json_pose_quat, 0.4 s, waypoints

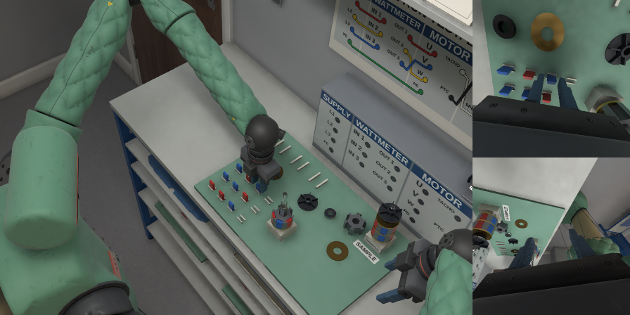R 618 -423 211, -27 37 -89, -81 -59 0, 68. L 600 24 46, 0 0 -100, 10 -99 0, 28. Camera 94 -678 1246, 33 53 -78, 85 -53 0
{"right": {"position": [0.618, -0.423, 0.211], "rotation": [0.105, -0.866, 0.442, 0.209], "gripper": 0.068}, "left": {"position": [0.600, 0.024, 0.046], "rotation": [0.002, 0.999, 0.052, -0.002], "gripper": 0.028}}

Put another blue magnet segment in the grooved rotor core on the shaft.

{"right": {"position": [0.618, -0.424, 0.211]}, "left": {"position": [0.601, 0.024, 0.045], "gripper": 0.016}}
